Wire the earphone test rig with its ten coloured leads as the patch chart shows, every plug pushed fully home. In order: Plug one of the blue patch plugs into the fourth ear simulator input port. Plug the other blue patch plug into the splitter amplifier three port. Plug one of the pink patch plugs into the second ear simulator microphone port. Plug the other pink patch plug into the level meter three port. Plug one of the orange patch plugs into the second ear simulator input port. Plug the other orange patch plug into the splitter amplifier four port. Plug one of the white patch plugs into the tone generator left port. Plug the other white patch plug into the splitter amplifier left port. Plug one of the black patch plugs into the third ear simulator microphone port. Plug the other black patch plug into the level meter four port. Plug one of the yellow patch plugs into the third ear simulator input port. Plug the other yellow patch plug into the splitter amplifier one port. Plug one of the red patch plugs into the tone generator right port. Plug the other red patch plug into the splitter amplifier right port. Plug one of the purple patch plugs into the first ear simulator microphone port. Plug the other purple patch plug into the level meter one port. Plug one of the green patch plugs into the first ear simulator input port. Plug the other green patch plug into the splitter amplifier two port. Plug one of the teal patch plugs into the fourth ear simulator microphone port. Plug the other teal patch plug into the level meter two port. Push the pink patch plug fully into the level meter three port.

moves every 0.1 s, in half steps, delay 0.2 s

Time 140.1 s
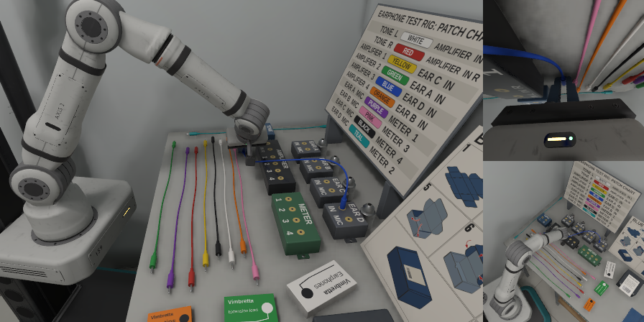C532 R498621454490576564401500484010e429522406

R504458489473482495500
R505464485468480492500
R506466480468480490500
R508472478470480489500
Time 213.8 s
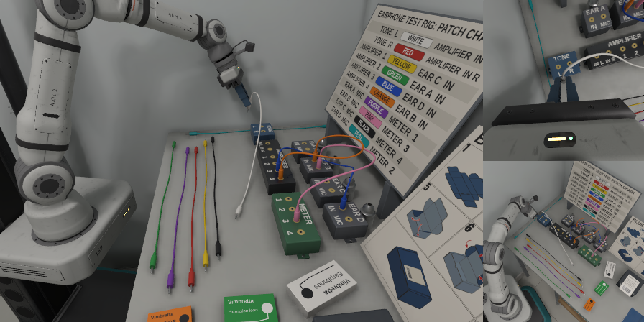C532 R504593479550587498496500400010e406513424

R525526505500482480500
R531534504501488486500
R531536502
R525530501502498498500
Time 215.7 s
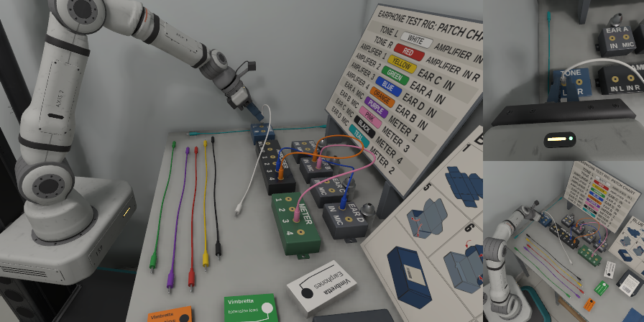C532 R513606481563577507511500401010e411516427

R500506500
hold
hold
R500512500
R500518500
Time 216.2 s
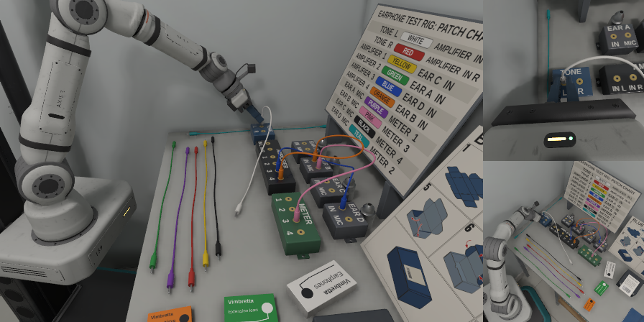C532 R513607481563577507511500401010e412516427

R502522500
R500526500
R500530500
R502534500
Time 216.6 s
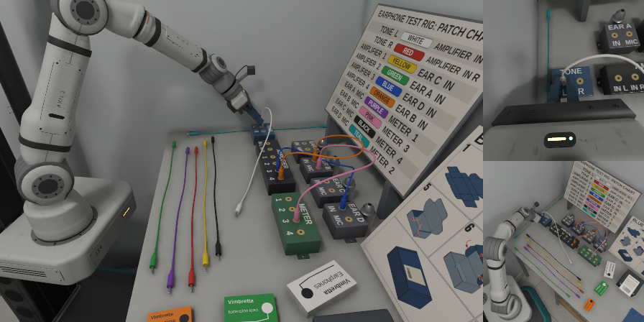C532 R513609481564576507511501401010e412517428

R502526500
hold
hold
R500514500
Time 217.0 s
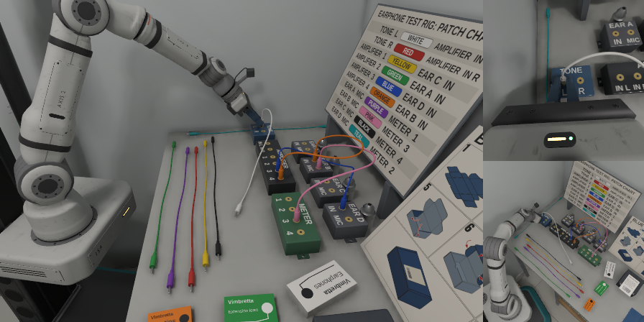C532 R513610481565576507511500401010e413517428

R500504500
R500502500
R500502500498500502510
hold
hold
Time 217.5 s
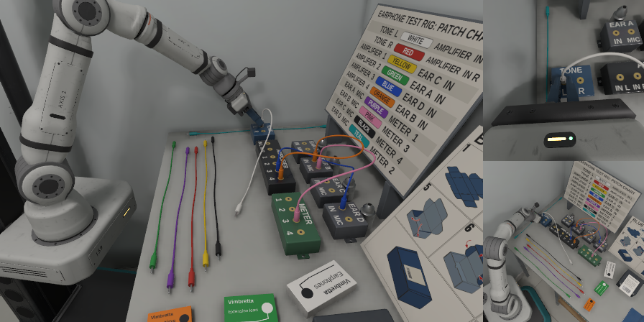C532 R513610481563577507511500401010e413517428

hold
hold
hold
R486482499500500502500
R470462493501504504500
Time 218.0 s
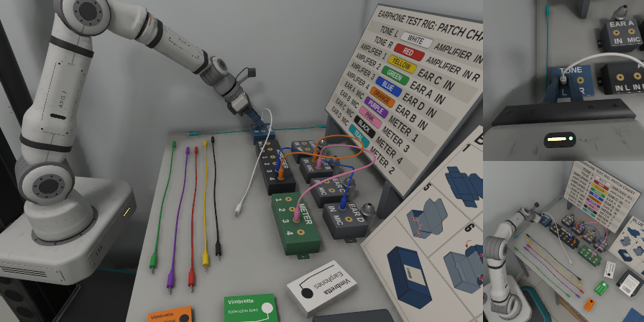C532 R513611481563577506511499401020e413517428

R467450474500512512500
R473450454500520520500
R478452439501524526500
R480450428501526528500
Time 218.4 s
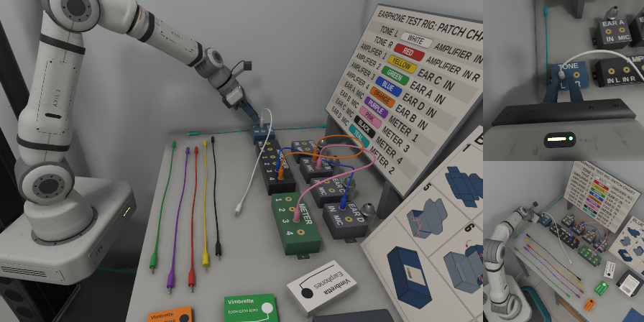C532 R509604478560580504507500400020e408514425

R481452422501528528500
R483454420503528528500
R485454421506528529500
R489458423506528529500
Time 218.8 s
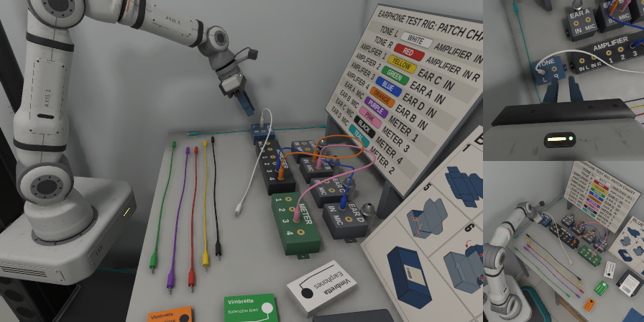C532 R504592462541591494485500401020e404511417

R498468425507528527500
R506478426509526527500
R517490428511526526500
R525500430511528524500
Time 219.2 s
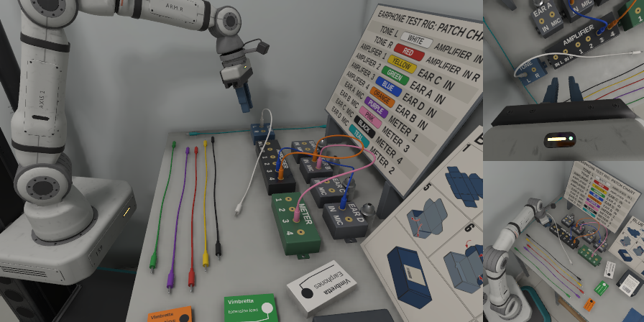C532 R503584445520598493465501406020e407512412

R534512431511528524500
R542520431513526524500
R551528433517526523500
R553532435516528521500
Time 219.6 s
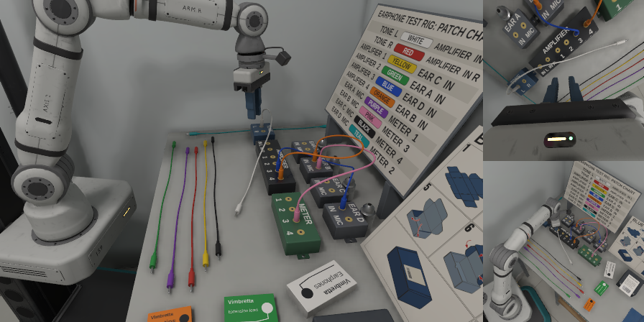C532 R509585430501600500447500415020e420517409

R555536435516526521500
R555536437518526519500
R554534439519526517500
R548530444517524515500
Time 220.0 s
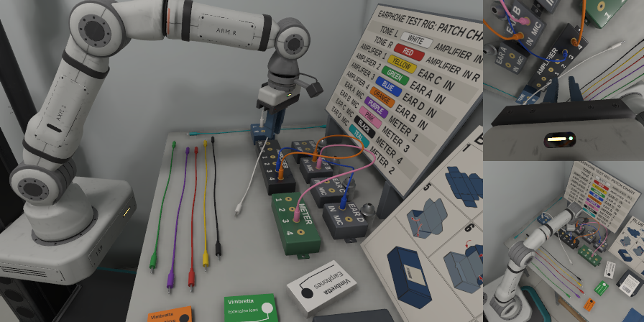C532 R521592416485598514431500427020e438528401

R539524456514518512500
R527518470510512508500
R512508486505506503500
hold
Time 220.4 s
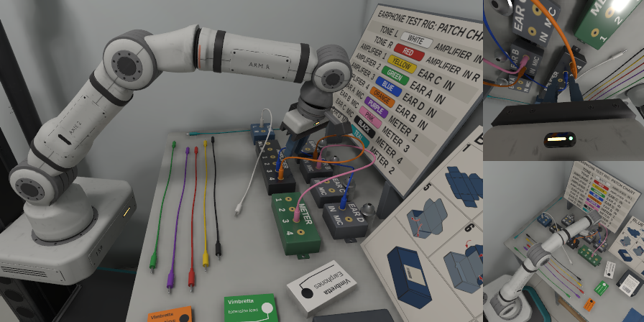C532 R530597406479594527421500438020e449537395

hold
hold
R500500500
hold
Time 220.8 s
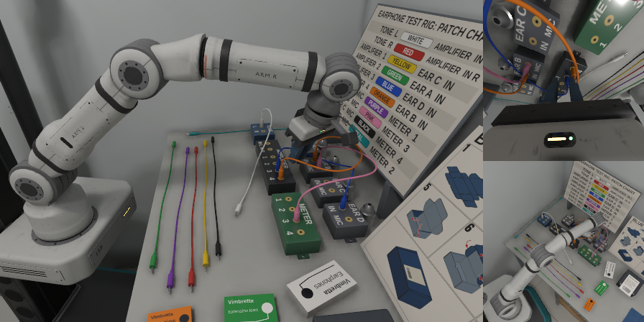C532 R531598404478593530420500440020e451540393

hold
hold
hold
hold
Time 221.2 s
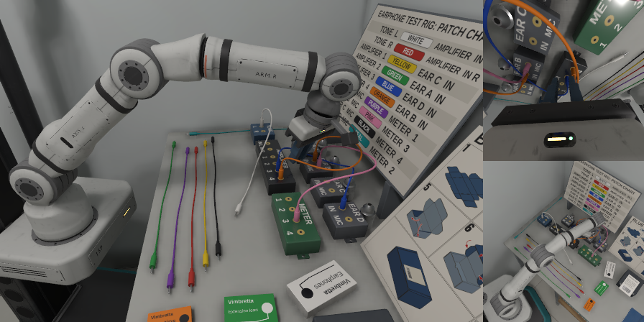C532 R531599404478593530420500440020e451540393

hold
R492494500500492500500
R485490497500482500500
R477484496500474500500
R473482495500468500500
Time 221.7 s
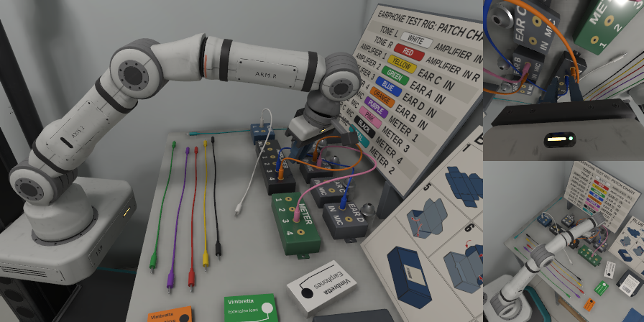C532 R530598404477593529422500437020e450539394

R466480494500464502500
R466480492500462502500
R466478494500462500500
R466478494498464500500
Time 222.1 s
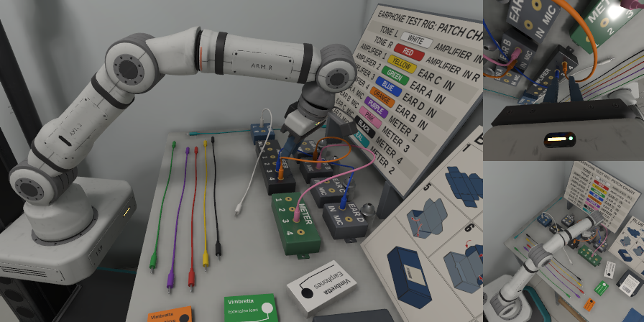C532 R525595403471593524437500422020e449537395

R466478494498464500500
R468480494500462500500
R468480494500462500500
R468480494500462502500
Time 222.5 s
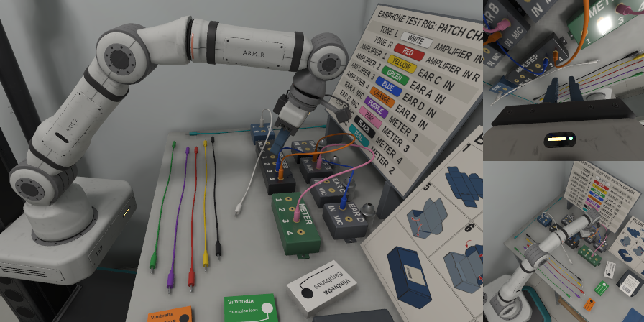C532 R517590401466593513464500407020e443532397

R468480494500464502500
R468482494500464500500
R471484495498462500500
R473488495498462500500
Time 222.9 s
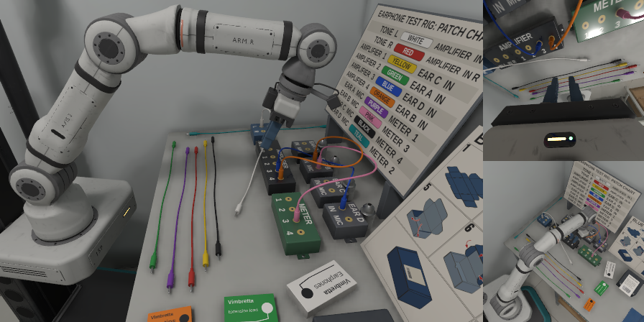C532 R510586400463593504492500400020e438527399

R475492495500462500500
R475492495500464500500
R479496496500464500500
R482500493500462500500
